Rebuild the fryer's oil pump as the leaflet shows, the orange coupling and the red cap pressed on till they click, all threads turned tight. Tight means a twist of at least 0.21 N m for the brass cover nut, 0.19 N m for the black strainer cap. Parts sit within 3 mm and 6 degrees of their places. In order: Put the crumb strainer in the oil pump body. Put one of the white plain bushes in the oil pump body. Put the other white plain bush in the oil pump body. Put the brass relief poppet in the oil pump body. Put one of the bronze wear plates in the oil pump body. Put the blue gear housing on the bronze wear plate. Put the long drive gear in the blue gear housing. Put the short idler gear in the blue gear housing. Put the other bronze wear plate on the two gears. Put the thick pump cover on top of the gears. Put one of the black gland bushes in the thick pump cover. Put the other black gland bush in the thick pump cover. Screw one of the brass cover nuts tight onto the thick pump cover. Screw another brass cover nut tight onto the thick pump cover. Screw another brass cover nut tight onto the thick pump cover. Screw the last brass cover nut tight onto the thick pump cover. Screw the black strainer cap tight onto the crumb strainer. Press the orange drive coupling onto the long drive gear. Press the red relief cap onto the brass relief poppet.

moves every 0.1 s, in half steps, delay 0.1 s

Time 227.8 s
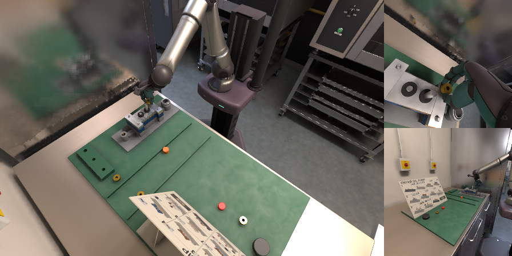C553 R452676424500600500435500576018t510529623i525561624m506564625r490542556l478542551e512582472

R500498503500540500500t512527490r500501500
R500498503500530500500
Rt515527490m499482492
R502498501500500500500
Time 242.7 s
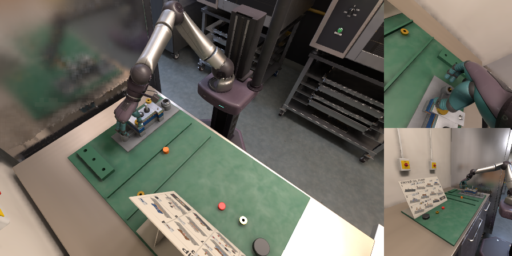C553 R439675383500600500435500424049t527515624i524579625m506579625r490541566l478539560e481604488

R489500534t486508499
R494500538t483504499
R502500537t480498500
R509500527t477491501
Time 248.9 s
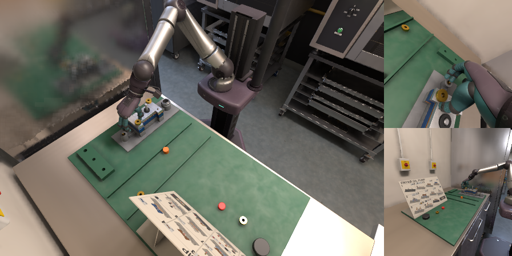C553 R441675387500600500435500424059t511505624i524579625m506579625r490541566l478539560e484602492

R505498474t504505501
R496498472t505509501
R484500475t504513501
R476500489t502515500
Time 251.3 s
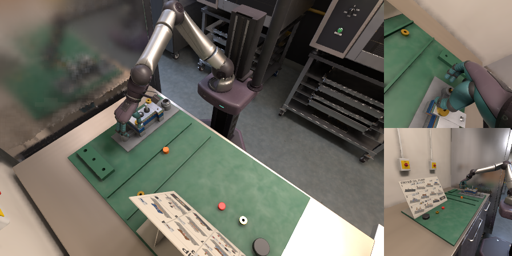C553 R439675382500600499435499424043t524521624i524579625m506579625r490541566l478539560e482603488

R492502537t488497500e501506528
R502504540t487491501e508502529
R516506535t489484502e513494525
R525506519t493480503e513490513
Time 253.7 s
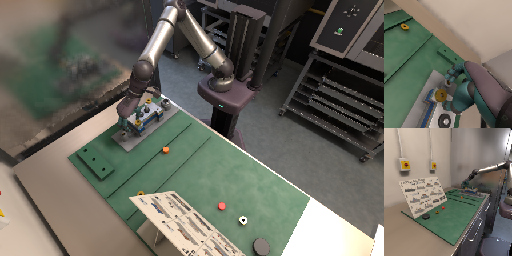C553 R441675387500600500435500424056t505508623i524579625m506579625r490541566l478539560e484601491

R503500472t507497501
R497500475t508504501
R487498477t507509501
R477498490t506513501
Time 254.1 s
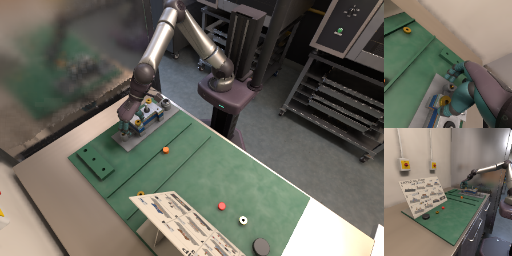C553 R442676383500600500435500424066t513498624i524579625m506579625r490541566l478539560e483602487

R472498507t502516500
R477498520t498518500e492514517
R481498528t494520500
R484498531t492521500
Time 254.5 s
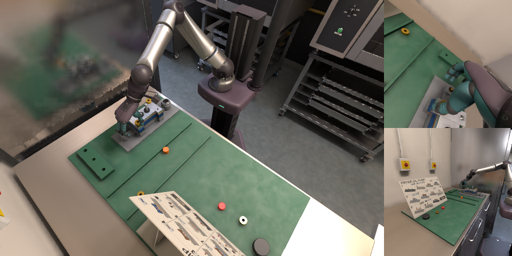C553 R440675383500600500435500424062t526502624i524579625m506579625r490541566l478539560e482603488

R484498533t490521499
R490500535t486521499
R500500536t483520498
R511500529t480517498
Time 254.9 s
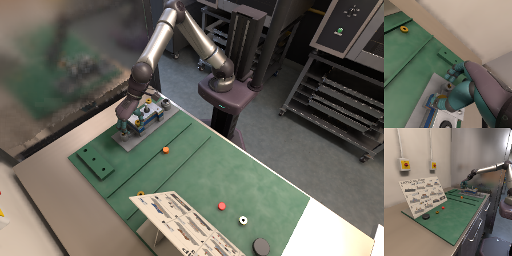C553 R440675386500600500434500425051t532513624i524579625m506579625r490541566l478539560e484602491

R517500518t478514498
R513498513t476510498
Rt476506498
Rt475504497
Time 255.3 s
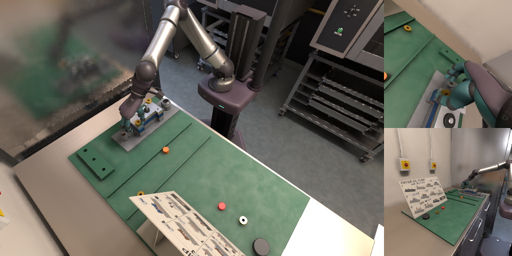C553 R444675388500600500434500425040t524524623i524579625m506579625r490541566l478539560e486600492

Rt475501497
Rt477502497
Rt487505497
Rt502499501
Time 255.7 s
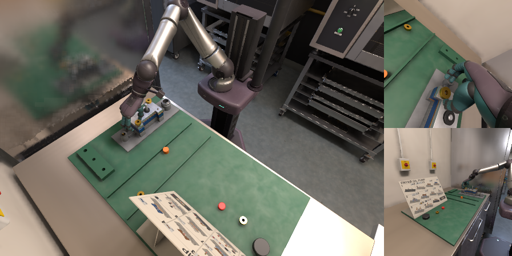C553 R443675389500600500434500425042t498522621i524579625m506579625r490541566l478539560e486600493

R505500504t514503503i500495500m500495500
R508500509t516502503
R513500513t513499502i500495500m500495500
R517498513t510498501i500495500m500495500
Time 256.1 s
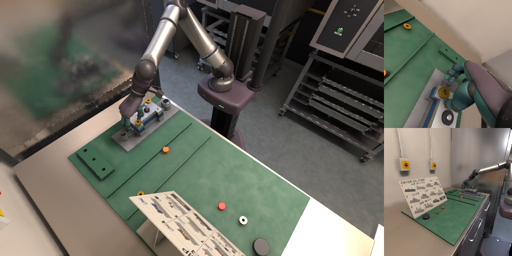C553 R443676390500600500435500424039t507521624i524575625m506574625r490541566l478539560e487600494

R516500512i500495500m500495500
R510500510i500495500m500495500
Ri500495500m500495500
Ri500495500m500495500
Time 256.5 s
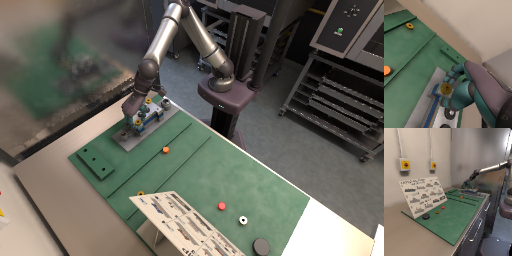C553 R445676391500600500435500424035t515519624i524569625m506569625r490541566l478539560e488599495

R502498501500506500500i500495500m500495500
R502498501500516500500i500495500m500495500e513484487
R502498501500526500500t500501500i500499500m500499500
R503498502500530500500t501512498i499496498m500495497r500500499l501500499
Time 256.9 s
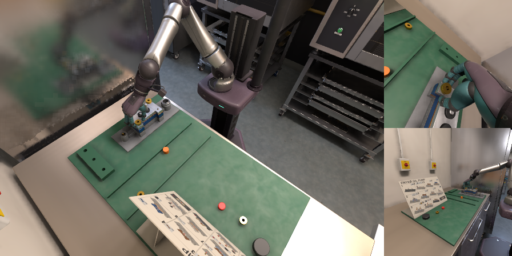C553 R445676391500600500431500427030t515519624i524564626m506565626r490541566l478539560e490597493

R503498502500528500500t502522495i498491497m500490495r500500497l501500497
Rt502528491i498487495m500485493
R502498504t502522493i498488496r500500497
Rt502522493i498487496m499482493r500500497l501501497
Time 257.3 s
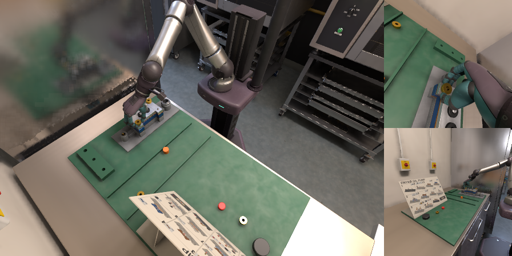C553 R445676391500600500422500437021t516528623i524562625m507566626r490540563l479539557e493593489

hold
Rr500500497
R502498504500502500500r500501497l500500498
R501500506500512500500
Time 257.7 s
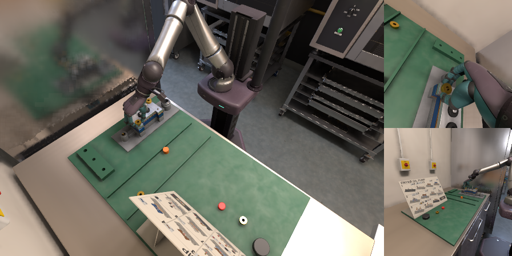C553 R445676391500600500422499438021t516528623i524562625m507566626r490540560l479540554e494593489

R501500506500524500500
R501500506501534498500m498482492r500501498l500501498
R501500506503538500500e520480460
R500500507503542500500t505523492i498489496
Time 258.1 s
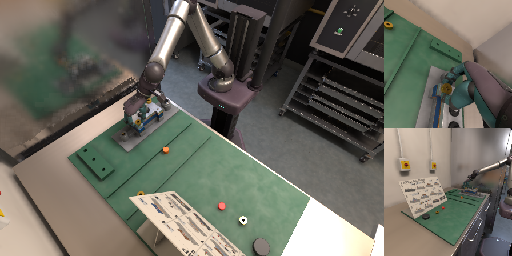C553 R445675391500600499415499447021t513528623i524561625m507567627r490542557l478540552e497590484

R500498503500496500500t507523492m498480491r500501499l500501499
hold
hold
hold
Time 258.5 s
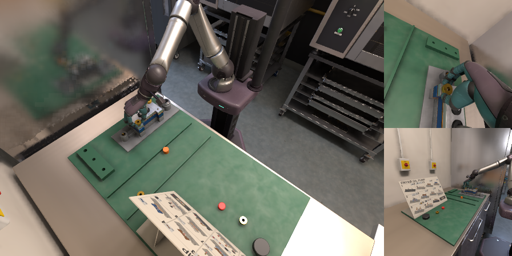C553 R445676391499600499414499449021t514528623i523561625m507567627r490543556l478541551e497590484

hold
Rt504517495i499492498m498485494
R500496503t501506498i500497499m499495498
R500494503t500499500i500501500m500501500
R499494504500500500500t500497500i500503500m501503500
